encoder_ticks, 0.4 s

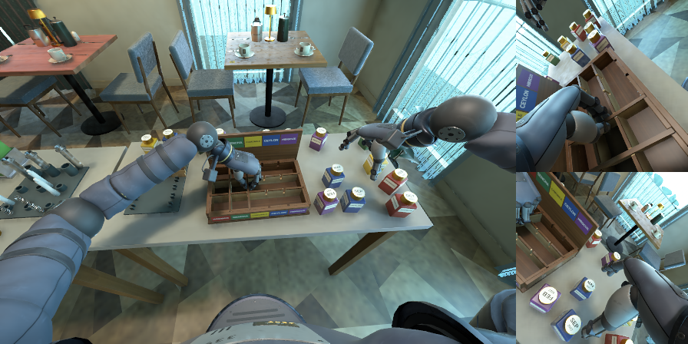R joints 66 84 -60 129 -107 64 -148, 450 -302 174, 0 0 -100, 96 29 0, 96, tips 15 -11 123, 23 106 124, 6 105 125, -10 40 66, -21 39 59. L joints 56 25 -62 96 78 -71 -30, 484 -5 48, 0 2 -100, -2 100 2, 0, tips 14 -40 124, 23 -53 124, 7 -53 125, -10 -43 56, -22 -42 51. Torso joints 666. Base. Head -5 51. Camera 125 -7 552, 63 -5 -77, -9 -100 0
2800,2998,1365,3519,833,2778,363,96,15,-11,123,23,106,124,6,105,125,-10,40,66,-21,39,59,2688,2337,1337,3141,2937,1235,1704,0,14,-40,124,23,-53,124,7,-53,125,-10,-43,56,-22,-42,51,666,0,0,2048,1992,2626

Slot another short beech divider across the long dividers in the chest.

2800,2998,1365,3519,833,2779,363,96,15,-12,123,23,106,124,6,105,125,-10,40,67,-21,39,59,2692,2338,1340,3148,2938,1230,1710,0,14,-38,124,23,-55,124,7,-55,125,-11,-44,56,-21,-42,51,666,0,0,2048,1993,2625
